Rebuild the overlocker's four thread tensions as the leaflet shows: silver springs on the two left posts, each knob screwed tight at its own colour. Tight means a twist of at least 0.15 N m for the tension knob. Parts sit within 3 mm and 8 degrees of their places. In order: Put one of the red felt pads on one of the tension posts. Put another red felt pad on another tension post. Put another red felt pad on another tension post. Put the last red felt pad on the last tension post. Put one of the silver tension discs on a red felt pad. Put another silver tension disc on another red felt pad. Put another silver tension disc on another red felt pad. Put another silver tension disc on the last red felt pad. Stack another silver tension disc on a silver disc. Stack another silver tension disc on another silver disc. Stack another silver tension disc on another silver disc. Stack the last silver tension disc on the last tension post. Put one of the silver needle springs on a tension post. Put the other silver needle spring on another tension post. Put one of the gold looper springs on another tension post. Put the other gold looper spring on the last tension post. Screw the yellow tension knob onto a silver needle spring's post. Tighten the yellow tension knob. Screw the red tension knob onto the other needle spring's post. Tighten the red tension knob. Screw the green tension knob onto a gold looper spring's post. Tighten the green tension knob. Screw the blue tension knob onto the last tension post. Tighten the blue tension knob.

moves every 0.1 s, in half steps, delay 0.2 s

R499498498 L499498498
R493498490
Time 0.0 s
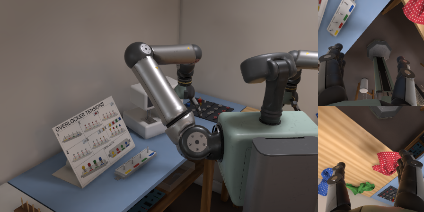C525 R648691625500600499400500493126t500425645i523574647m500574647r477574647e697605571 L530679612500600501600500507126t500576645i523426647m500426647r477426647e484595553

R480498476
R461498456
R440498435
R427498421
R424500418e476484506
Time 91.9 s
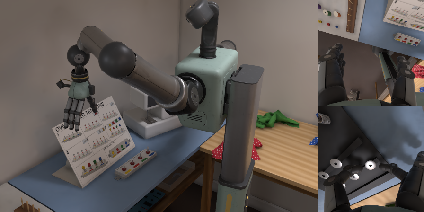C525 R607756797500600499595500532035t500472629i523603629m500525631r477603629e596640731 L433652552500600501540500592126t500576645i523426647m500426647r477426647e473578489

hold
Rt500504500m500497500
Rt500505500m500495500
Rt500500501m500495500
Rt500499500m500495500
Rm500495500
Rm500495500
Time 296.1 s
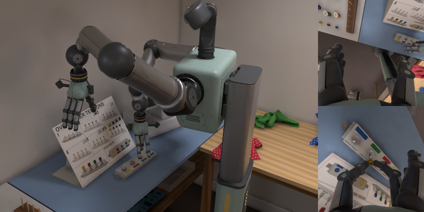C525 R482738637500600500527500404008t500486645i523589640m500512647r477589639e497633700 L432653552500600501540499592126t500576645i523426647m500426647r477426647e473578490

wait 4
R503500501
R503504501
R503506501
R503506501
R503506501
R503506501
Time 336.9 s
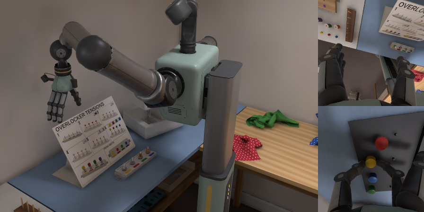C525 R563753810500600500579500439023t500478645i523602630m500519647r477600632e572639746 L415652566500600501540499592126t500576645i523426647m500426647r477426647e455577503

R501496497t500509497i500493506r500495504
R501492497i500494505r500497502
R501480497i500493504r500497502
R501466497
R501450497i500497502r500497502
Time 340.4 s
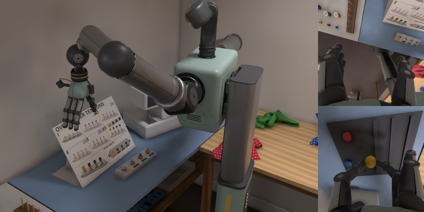C525 R580733788500600500582500443021t500478645i523587641m500518646r477588641e606629727 L433652552500600501540500591126t500576645i523426647m500426647r477426647e472577489

R467486383500460500500
R467486379498456501500e552486464
R467488377498454501500e542492468
R467492379498456501500e532492474
R466494380498456501500e520492482
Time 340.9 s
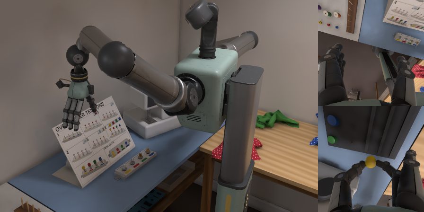C525 R571730757500600501597500477021t500478645i523587641m500518646r477588641e622624717 L433652552500600501540499591126t500576645i523426647m500426647r477426647e472578490

R461496379498456501500e509494491
R456498384500456500500e497498503
R442498390500456500500e477504521
R431500400498456501500e451516537
R421500406497456499500e431526551
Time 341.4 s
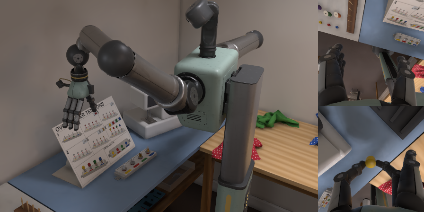C525 R561729728500600501599500515021t500478645i523587641m500518646r477588641e625623714 L433652552500600501540500592126t500576645i523426647m500426647r477426647e472577490

R414500411498456501500
R409498416498456501500
R398498414500450496500
R504500498500498496500 B500500499
hold
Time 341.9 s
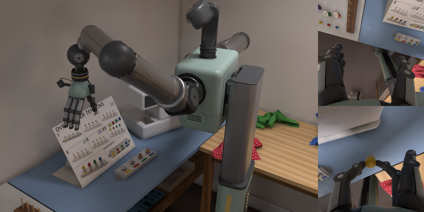C525 R544729708497600500589502545021t500478645i523587641m500518646r477588641e610628725 L433652552500600501541500591126t500576645i523426647m500426647r477426647e472578490

hold
R503498501
L502498499
R502500499
R506506493
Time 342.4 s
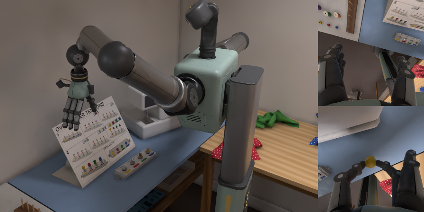C525 R543729708497600500589502546021t500478645i523587641m500518646r477588641e610628725 L433652552500600501541499591126t500576645i523426647m500426647r477426647e472578490

R510514484
R514526474
R510536463
R482528451
R453516440
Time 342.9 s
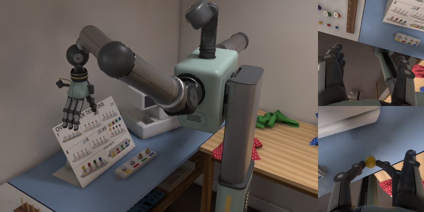C525 R545733704498600500589502546021t500478645i523587641m500518646r477588641e609628725 L433652552500600501541499591126t500576645i523426647m500426647r477426647e472578490

R433504438500496500500
R425498435500488500500
R428494432500476500500
R432494427500464500500e365534512
R435492424500458500500e354516502
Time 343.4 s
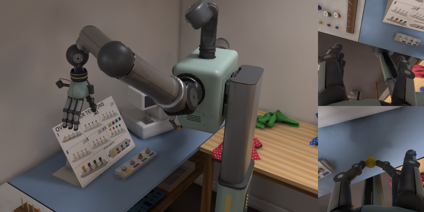C525 R530737688498600500586502551021t500478645i523587641m500518646r477588641e586638733 L432652552500600501541500591126t500576645i523426647m500426647r477426647e472577490

R440490424500458500500e346490488
R440488424500458500500e344472476
R438486425500458500500e346456460
R440488424499458498500e356452448
R440490426499458498500e376466439
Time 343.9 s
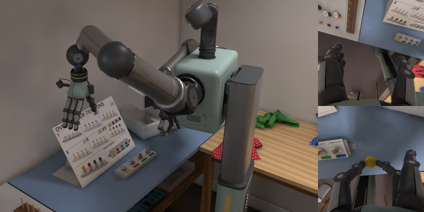C525 R512734668498600499559502580021t500478645i523587641m500518646r477588641e546640732 L433652552500600501541500591126t500576645i523426647m500426647r477426647e472578490

R438494425500458500500
R439496427500458500500
R439498427500458500500e415488429
R439498427500458500500e418472421
R436498426500458500500e426480419
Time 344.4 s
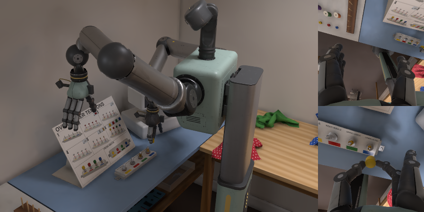C525 R495733647500600499523501597021t500478645i523587641m500518646r477588641e513633715 L432652552500600501541499591126t500576645i523426647m500426647r477426647e473578490

R437500428500458500500e440492426
R439498429501458502500
R439498429501458502500
R440500430498460501500
R442502434498464501500
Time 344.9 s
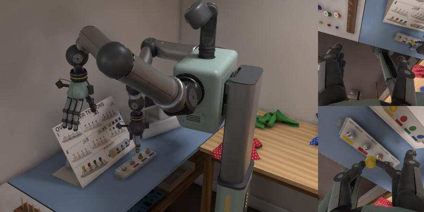C525 R477733627501600500482500598021t500478645i523587641m500517646r477588641e494628692 L432652552500600501541499591126t500576645i523426647m500426647r477426647e472577490

R455510448501472502500
R470518463501480502500
R485522481
R496518495498496501500
R501510502
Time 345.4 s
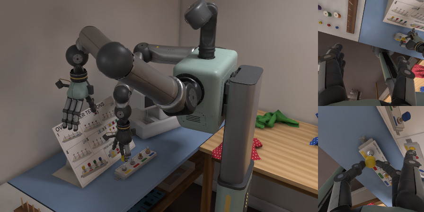C525 R464736612501600500457500590021t500478645i523587641m500517646r477588641e486630674 L432652552500600501541499591126t500576645i523426647m500426647r477426647e472577490

hold
R504500500501500502500
hold
R503498501
hold
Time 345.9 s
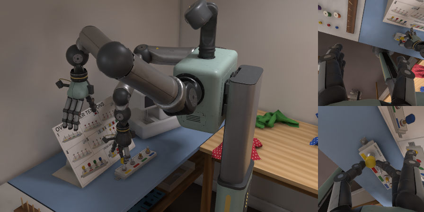C525 R464738612500600500455500590021t500478645i523587641m500518646r477588641e485631673 L432652552500600501541499591126t500576645i523426647m500426647r477426647e472577490

hold
R503498503
R504500505
hold
hold
hold
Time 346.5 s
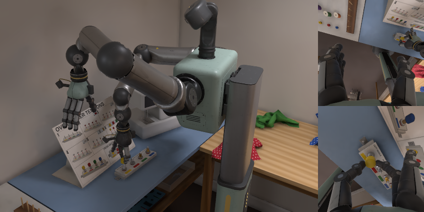C525 R464738612500600500456500590021t500478645i523587641m500518646r477588641e485631673 L432652552500600501541499591126t500576645i523426647m500426647r477426647e472577490

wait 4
R502500504
hold
R503502501
R503502501
R503502501
R503504501
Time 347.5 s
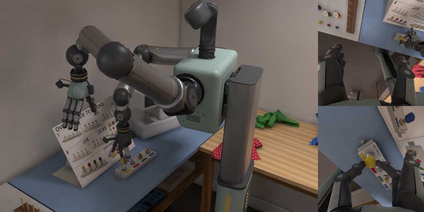C525 R464739613500600500456500590021t500478645i523587641m500518646r477588641e485632673 L432652552500600501541499591126t500576645i523426647m500426647r477426647e472577490

R503504501
R503504501
hold
R503498501
hold
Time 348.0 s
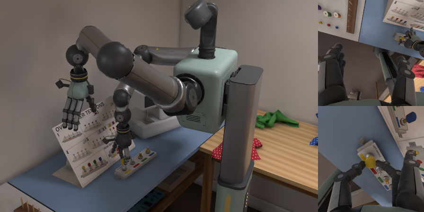C525 R464740613500600500456500590021t500479645i523587641m500518646r477588641e485632673 L432652552500600501541499591126t500576645i523426647m500426647r477426647e472577490

Rm500486495r500499500
hold
Rr500498501
Rr500496502
hold
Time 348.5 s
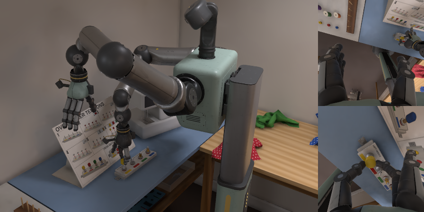C525 R464740613500600500456500590021t500479645i523587641m500517646r477586641e485632673 L432652552500600501541499591126t500576645i523426647m500426647r477426647e472577490

R503494501
R502488499r500497502
R502486499
R503490501
R503494503r500500499
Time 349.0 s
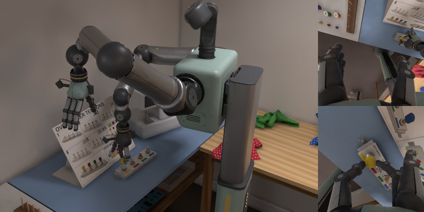C525 R464738613500600500455500590021t500479645i523587641m500517646r477582644e485631673 L432652552500600501541499591126t500576645i523426647m500426647r477426647e472577490

R503496501
hold
Rr500497501
hold
hold
hold
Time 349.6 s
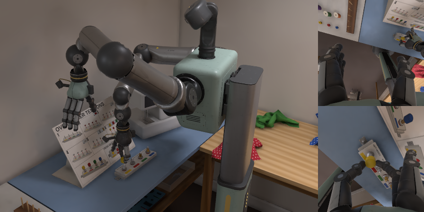C525 R464738613500600500456500590021t500479645i523587641m500518646r477579644e485631674 L432652552500600501541499591126t500576645i523426647m500426647r477426647e472577490

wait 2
R503502501
R503504501
R503506501
R503506501
R503504503
R504504500
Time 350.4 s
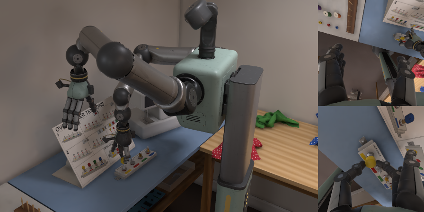C525 R464739613500600500456500590021t500479645i523587641m500518646r477578645e485631673 L432652552500600501541499591126t500576645i523426647m500426647r477426647e472577490

R504504500
R503504501
R503504501
R503498501
hold
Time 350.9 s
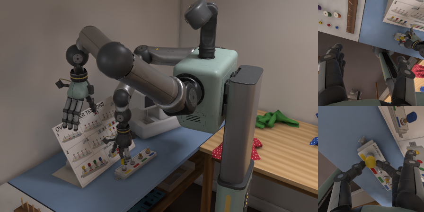C525 R464740613500600500456500590021t500479645i523587641m500517646r477578645e485632673 L432652552500600501541499591126t500576645i523426647m500426647r477426647e472577490

hold
hold
hold
hold
R503490501
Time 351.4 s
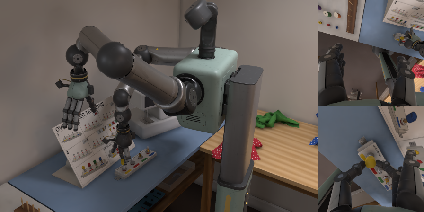C525 R464740613500600500456500590021t500479645i523587641m500517646r477578645e485632673 L432652552500600501541499591126t500576645i523426647m500426647r477426647e472577490

R503482501
R503486501
hold
hold
hold
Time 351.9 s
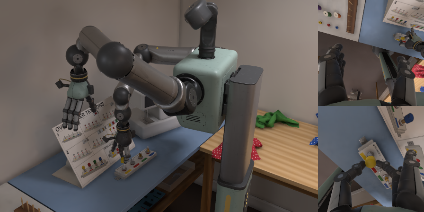C525 R464738613500600500455500590021t500479645i523587641m500517646r477578645e485631674 L432652552500600501541499591126t500576645i523426647m500426647r477426647e472577490

R503498501
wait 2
R503500501
R503502501
R503504501
R503504501
R503504501
R503504501
R503504501
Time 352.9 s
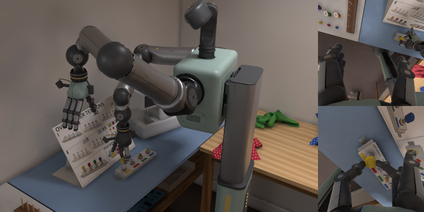C525 R464739613500600500456500590021t500479645i523587641m500517646r477578645e485632673 L432652552500600501541499591126t500576645i523426647m500426647r477426647e472577490

R503504501
R503504501
R503504501
R503498501
hold
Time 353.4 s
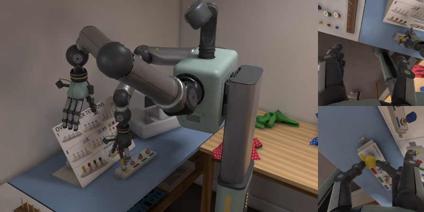C525 R464740613500600500456500590021t500479645i523587641m500517646r477578645e485632673 L432652552500600501541499591126t500576645i523426647m500426647r477426647e472577490

hold
hold
hold
hold
R503494501
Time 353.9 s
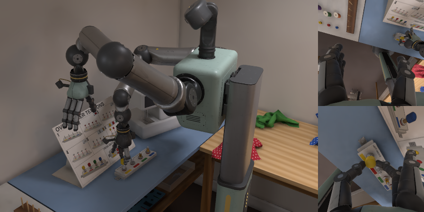C525 R464740613500600500456500590021t500479645i523587641m500517646r477578645e485632673 L432652552500600501541499591126t500576645i523426647m500426647r477426647e472577490

R503488501
R503486501
R503488501
hold
hold
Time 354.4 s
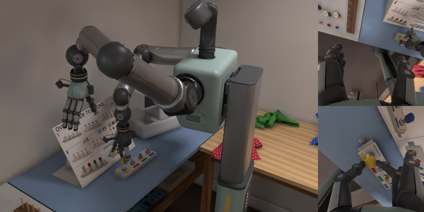C525 R464738613500600500455500590021t500479645i523587641m500517646r477578645e485631674 L432652552500600501541499591126t500576645i523426647m500426647r477426647e472577490

hold
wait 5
R504498498
hold
hold
hold
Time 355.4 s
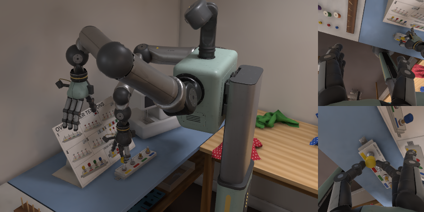C525 R464738612500600500456500590021t500479645i523587641m500517646r477578645e485631674 L432652552500600501541499591126t500576645i523426647m500426647r477426647e472577490

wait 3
R503500503
R502504504
R502506504
R503506501
R503504501
R503504501
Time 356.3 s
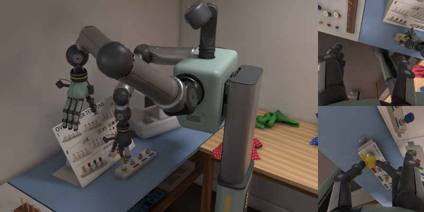C525 R464739613500600500456500590021t500479645i523587641m500517646r477578645e485632674 L432652552500600501541499591126t500576645i523426647m500426647r477426647e472577490

R503504501
R504504500
R504504500
R503504501
R503498501
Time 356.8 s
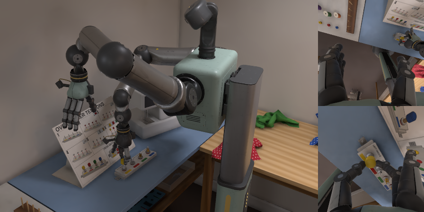C525 R464740613500600500456500590021t500479645i523587641m500517646r477578645e485632673 L432652552500600501541499591126t500576645i523426647m500426647r477426647e472577490

hold
hold
hold
hold
hold
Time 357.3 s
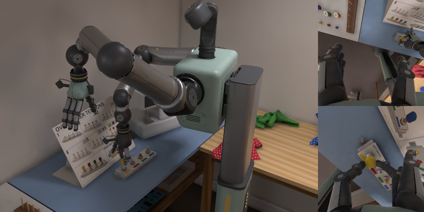C525 R464740613500600500456500590021t500479645i523587641m500517646r477578645e485632673 L432652552500600501541499591126t500576645i523426647m500426647r477426647e472577490

R503490501
R503482501
R503486501
R503494501
hold
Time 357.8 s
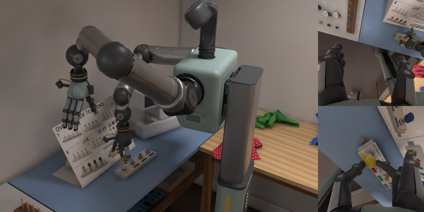C525 R464738613500600500455500590021t500479645i523587641m500517646r477578645e485631674 L432652552500600501541499591126t500576645i523426647m500426647r477426647e472577490

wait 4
R503500501
R502504499
R504508498
R504508500
R503506501
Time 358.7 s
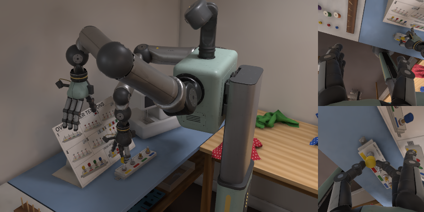C525 R464738613500600500456500590021t500479645i523587641m500517646r477578645e485631674 L432652552500600501541499591126t500576645i523426647m500426647r477426647e472577490

R503504501
R503504501
R503504501
R503504501
R503504501
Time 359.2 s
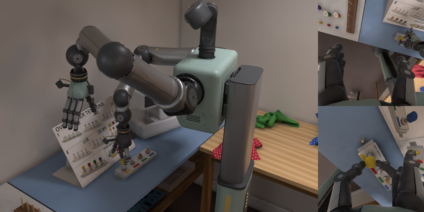C525 R464740613500600500456500590021t500479645i523587641m500517646r477578645e485633673 L432652552500600501541499591126t500576645i523426647m500426647r477426647e472577490

R503502501
R503502501
R503502501
R500502500
R500504500
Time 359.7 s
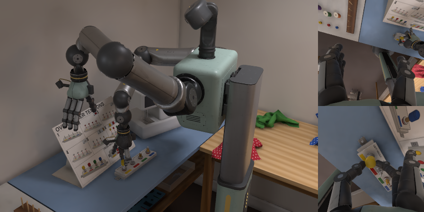C525 R464742613500600500456500590021t500479645i523587641m500518646r477578645e485633673 L432652552500600501541499591126t500576645i523426647m500426647r477426647e472577490

R503498501
hold
hold
hold
hold
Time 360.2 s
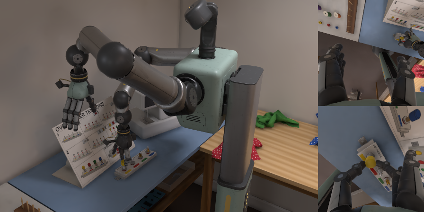C525 R464742613500600500455500590021t500479644i523587641m500518646r477578645e485634673 L432652552500600501541499591126t500576645i523426647m500426647r477426647e472577490

hold
R500498500500548500500t500509497m500483493
R501498497500598500500t500512496m500480492
R501500497500614500500
R501500497498616501500
R499498498500616500500m500479491e502514499
R499498498500616500500e498496495
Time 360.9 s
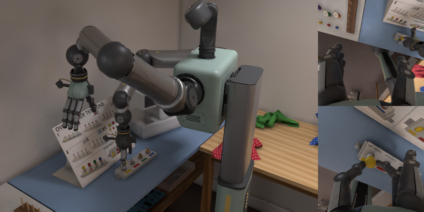C525 R464742612500600500522500598021t500479644i523587641m500518646r477578645e487641675 L432652552500600501541499591126t500576645i523426647m500426647r477426647e472577490

R497500497500616500500e497494493
R497498499500616500500e499500498
R497498499500616500500e499500498
R497498499500616500500e501506497
R496498502500616500500e498498496
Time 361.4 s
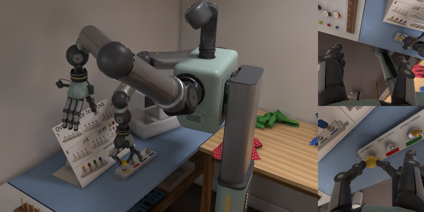C525 R464742612500600500593500535020t500480644i523587641m500518646r477578645e486640675 L433652552500600501541499591126t500576645i523426647m500426647r477426647e472577490

R496498502500616500500e498496496
R496498502501616502500e500498500
R497498503500616500500e499498498
R497498503498614501500e500502500
R499498503498616501500e500500500
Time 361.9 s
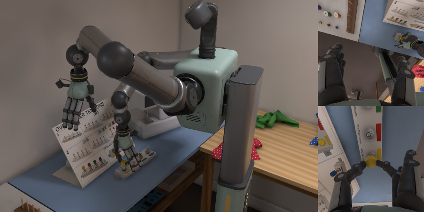C525 R463742612500600500567500425020t500480644i523587641m500518646r477578645e486640674 L432652552500600501541499591126t500576645i523426647m500426647r477426647e472577490

R499498503500616500500e500500500
R499498503500616500500e499496498
R500498504500618500500e501502502
R502498504500616500500e501500502
R502498504498616501500e502506504
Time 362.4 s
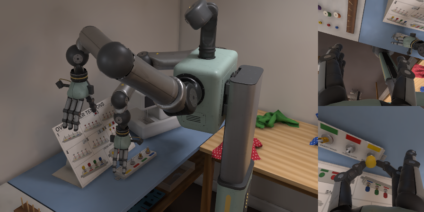C525 R463742612500600500475500403020t500480644i523587641m500518646r477578645e486640674 L432652552500600501541499591126t500576645i523426647m500426647r477426647e472577490

R502498504498614501500e502504504
R503498503500614500500e501502502
R503498503500608500500
R503498501501568502500
hold
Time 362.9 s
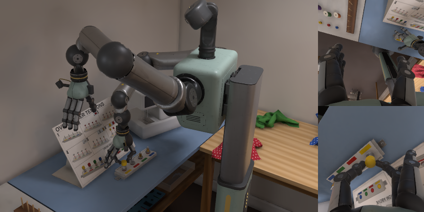C525 R463742613501600500402501478020t500479645i523587641m500517646r477578645e487641675 L432652552500600501541499591126t500576645i523426647m500426647r477426647e472578490

hold
R503498501498500501500
hold
hold
R502498499500498500500t500509497i500501499m500485494
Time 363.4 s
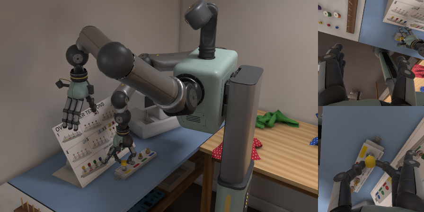C525 R464742613500600500400500508020t500479645i523587641m500517646r477578645e487644676 L432652552500600501541499591126t500576645i523426647m500426647r477426647e473578490

R500498500500494500500t500503499i500501500m500495498
R500498500500486500500t500499500m500501500
R502498499501472502500i500501499
R502500499501436502500m500501500e494478492
R502500499500404500500t500499500i500499501m500501500
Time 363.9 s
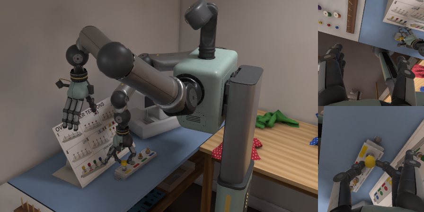C525 R463742613501600500400501500023t500477645i523586642m500518646r477578645e487643676 L432652552500600501541499591126t500576645i523426647m500426647r477426647e473578490

R502498499500390500500t500498500i500498502m500503500
R504498498500386500500t500497500i500498501e493466485
R504498500501386502500i500501500 Le497498503
R504500500500386500500t500499500i500507496m500503500r500507497e492464482
R504500500500386500500i500512492r500516491
